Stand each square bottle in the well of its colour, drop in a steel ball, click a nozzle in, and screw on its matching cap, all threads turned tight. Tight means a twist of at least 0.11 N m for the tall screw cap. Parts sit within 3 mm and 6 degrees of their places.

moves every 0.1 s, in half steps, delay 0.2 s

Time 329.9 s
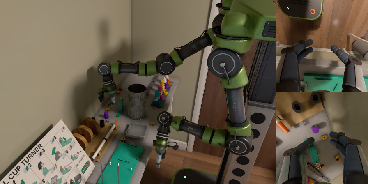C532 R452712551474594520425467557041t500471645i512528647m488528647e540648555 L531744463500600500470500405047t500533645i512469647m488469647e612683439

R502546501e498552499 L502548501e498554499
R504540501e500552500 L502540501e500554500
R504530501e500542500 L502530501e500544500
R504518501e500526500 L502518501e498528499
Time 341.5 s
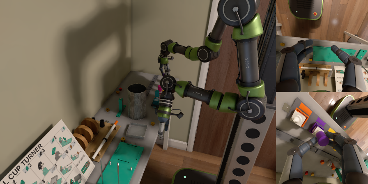C532 R553711645513597477542474413021t500480645i512518646m488518646e605636575 L531692464500600500470500405047t500533645i512469647m488469647e612633439

R504510499500580500500
R507510498500596500500
R507510498502614501500
R507510498502628501500
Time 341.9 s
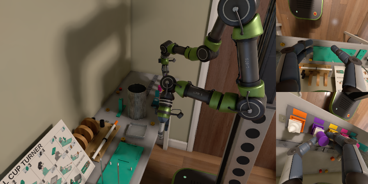C532 R553713645502596474500474404021t500480645i512518646m488518646e604636576 L531692464500600500470500405047t500533645i512469647m488469647e612633439

R507506498502638499500
R507502496502644499500
R506500495502646499500
R504500495500646500500
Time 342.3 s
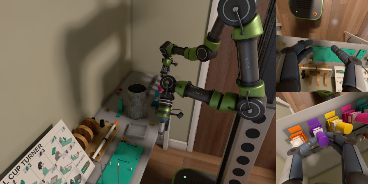C532 R553715645485597479440474424021t500480645i512518646m488518646e603636577 L531692464500600500470500405047t500533645i512469647m488469647e612633439

R504500495500644500500
R504500493500644500500
R502500492500644500500
R500500494500646500500
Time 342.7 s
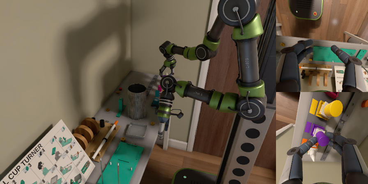C532 R553715644474597498404474495021t500480645i512518646m488518646e602635578 L531692464500600500470500405047t500533645i512469647m488469647e612633439

R500500494500646500500
R499500496500646500500
R499500496500646500500
R497500497499646502500
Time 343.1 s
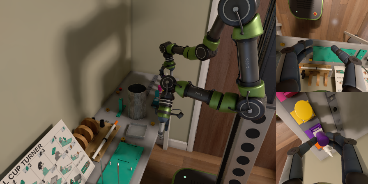C532 R553715644484596521441473576021t500480645i512518646m488518646e602635579 L531692464500600500470500405047t500533645i512469647m488469647e612633439

R497500497499646502500
R497500497499646502500
R498500499499644502500
R498500499499644502500
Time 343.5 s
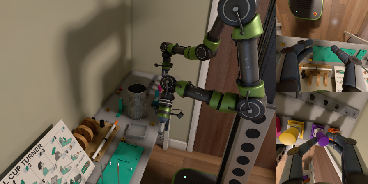C532 R552715644505596527519473594021t500480645i512518646m488518646e603635578 L531692464500600500470500405047t500533645i512469647m488469647e612633439

R498500501499646502500
R498500501499646502500
R499500504501646502500
R499500504501644502500
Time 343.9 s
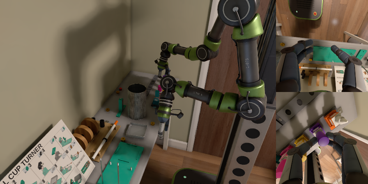C532 R552715644523596514584473547021t500480645i512518646m488518646e604636577 L531692463500600500470500405047t500533645i512469647m488469647e612633439

R501500504502644501500
R501500502502640501500
R501500502501616502500
R502500501501586502500
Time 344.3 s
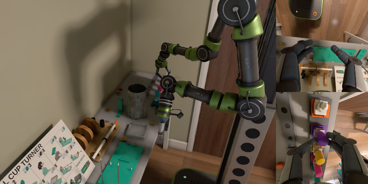C532 R552715645527596495594473478021t500480645i512518646m488518646e604636577 L531692464500600500470500405047t500533645i512469647m488469647e612633439

R502498501501550502500
hold
hold
hold
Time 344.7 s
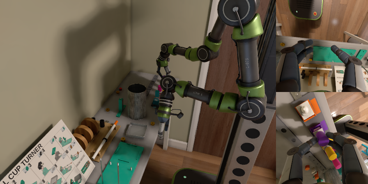C532 R552715645520597484573474437021t500480645i512518646m488518646e605636576 L531692464500600500470500405047t500533645i512469647m488469647e612633439

hold
Rt500508498i500493498m500495499
R501498498500496500500t500503499i500498499m500498499
R501498496500484500500t500499500i500501500m500501500
R501498496500470500500t500498500i500502500m500502500
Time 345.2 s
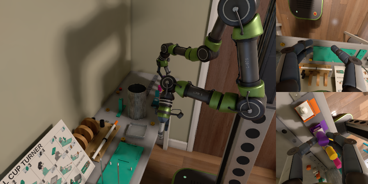C532 R552715645520597484573474436021t500480645i512518646m488518646e605636576 L531692464500600500470500405047t500533645i512469647m488469647e612633439

R501498496500442500500t500497500i500503500m500503500
R502498494500414500500t500496500i500504500m500504500
R500498494500386500500
R500498492500370500500
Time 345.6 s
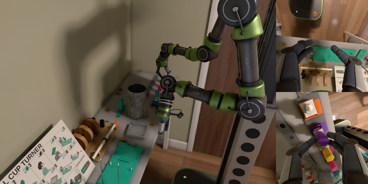C532 R552715645525596491588474460028t500476645i512522646m488521646e605636576 L531692464500600500470500405047t500533645i512469647m488469647e612633439

R500498494500360500500i500502500m500502500
R502498494498356501500i500502500m500502500
R502498494498354501500t500499500
R504498495498354501500
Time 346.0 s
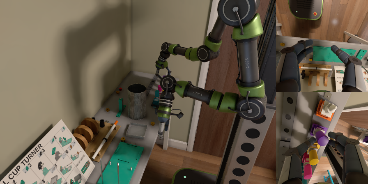C532 R552715644526596508593473525032t500474645i512524646m488524646e605636576 L531692464500600500470500405047t500533645i512469647m488469647e612633439

R506498495500354500500
R506498495500354500500m500501500
R505498497498356499500
R505498497498356499500
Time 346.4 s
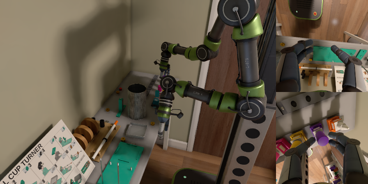C532 R553715644508596526532473591035t500474645i512525646m488525646e604636578 L531692464500600500470500405047t500533645i512469647m488469647e612633439

R506498500498356499500
R507500498498354499500
R506500500499354498500
R506500500499354498500
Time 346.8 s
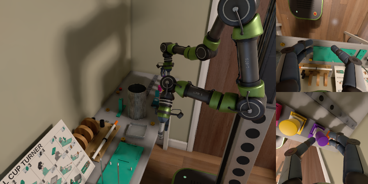C532 R553715644486596523453473584035t500474645i512525646m488526646e603635579 L531692464500600500470500405047t500533645i512469647m488469647e612633439

R505498504499356498500
R503498503499356498500
R501498502501354498500
R501498502500354500500
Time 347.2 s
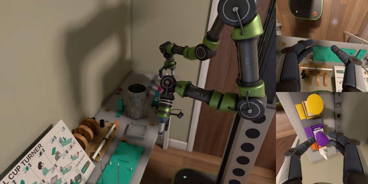C532 R553715645475597508408474530035t500474645i512525646m488526646e602635579 L531692464500600500470500405047t500533645i512469647m488469647e612633439

R501498502500354500500
R501498502501354498500
R499498502501354498500
R498498501501354498500
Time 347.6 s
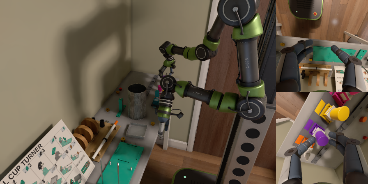C532 R553715645480596483423474442035t500474645i512525646m488526646e603635578 L531692464500600500470500405047t500533645i512469647m488469647e612633439

R498498501500356500500
R498498499502362501500
R499498502502396501500
R500498500504434501500
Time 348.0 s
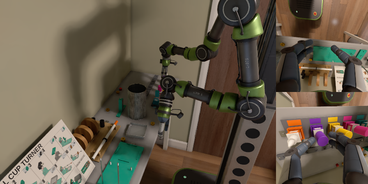C532 R553715645497596473483473405035t500474645i512525646m488526646e603636577 L531692464500600500470500405047t500533645i512469647m488469647e612633439

R502498501502468501500
hold
hold
hold
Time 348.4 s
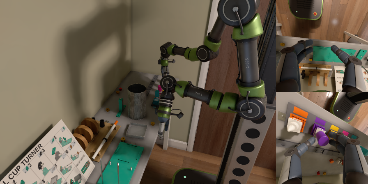C532 R553715645507597475521474406035t500474645i512525646m488526646e604636576 L531692464500600500470500405047t500533645i512469647m488469647e612633439

hold
R501500496t500504500i500495500m500496500
R501500496500502500500
Rt500504500m500496500
R502500499500504500500t500504500i500495500m500496500
Rt500504500i500495500m500496500
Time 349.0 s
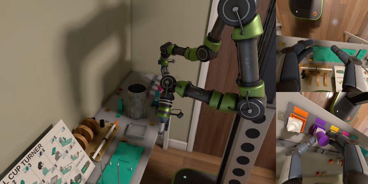C532 R553715645507597475521474406028t500477645i512522646m488523646e604636576 L531692464500600500470500405047t500533645i512469647m488469647e612633439

R502498499500506500500t500499500i500495500m500496500
R502498499500522500500i500501500m500496500
R504498499500546500500t500506498i500495498m500497499
R505500497499582502500t500514496i500492497m500493498
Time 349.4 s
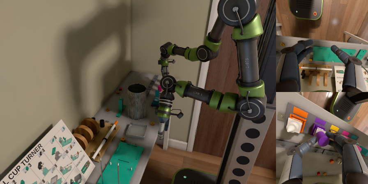C532 R553715645507597475519474405024t500478645i512519647m488520646e604636576 L531692464500600500470500405047t500533645i512469647m488469647e612633439

R507500498500612500500t500517494i500489496m500492496
R507500498502632501500t500515495m500491497
R507500496502640501500t500511496i500490497m500492497
R506498495502644501500t500512496i500489496m500491497
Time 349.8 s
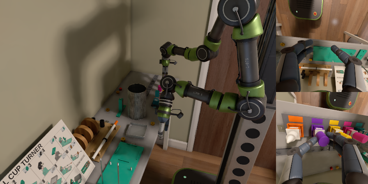C532 R553716645493596474471474408021t500481644i512519646m488518646e603636577 L531692464500600500470500405047t500533645i512469647m488469647e612633439

R506498495500646500500t500514495i500487496m500490497
R504498495500646500500t500516494i500486495m500488496
R504500495500646500500t500514495i500487495m500490496
R502500494498644499500t500510497i500490497m500492498
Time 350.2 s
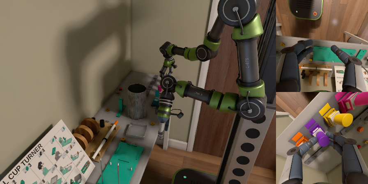C532 R553716644478597486417474451021t500481644i512519646m488518646e603636578 L531692464500600500470500405047t500533645i512469647m488469647e612633439

R502500494498644499500t500511496m500492497
R500498494498644499500
R500500494500646500500t500513496i500488496m500490497
R497500495500646500500t500511496i500489496m500492497
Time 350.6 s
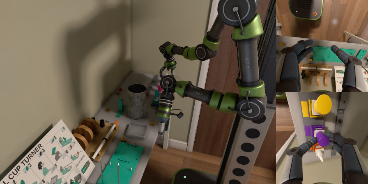C532 R553716644476596510412474540021t500480644i512519647m488518646e602635579 L531692464500600500470500405047t500533645i512469647m488469647e612633439

R497500495500646500500t500513496i500488496m500490497
R497500497500646500500t500515495i500487495m500489496
R497500497499646502500t500513496i500488496m500490497
R498500499499646502500t500511496i500489496m500492497
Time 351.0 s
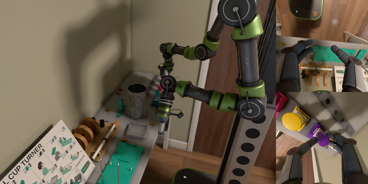C532 R553716644489596525463473589021t500481644i512518647m488518646e602635579 L531692464500600500470500405047t500533645i512469647m488469647e612633439

R498500499499642502500
R498500499499622502500t500510497i500490497
R498498499499598502500
R500498500499580502500
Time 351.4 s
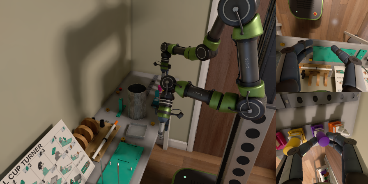C532 R552716644514596523551473582021t500480645i512518646m488518646e603636578 L531692463500600500470500405047t500533645i512469647m488469647e612633439

R500500500500574500500
R500500500502572501500
R500498500502570501500t500512496i500489496m500491497
R500498500502570501500t500514495i500488496m500489497
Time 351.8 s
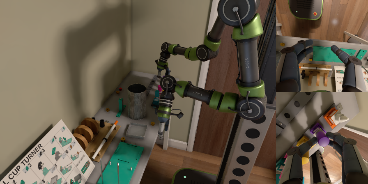C532 R552716644523596514584474548021t500480645i512518646m488519646e604636578 L531692464500600500470500405047t500533645i512469647m488469647e612633439

R502500501500568500500t500516494i500487496m500487496
R502500501500556500500i500488496
R502500501500542500500t500515495
R502498499502530501500
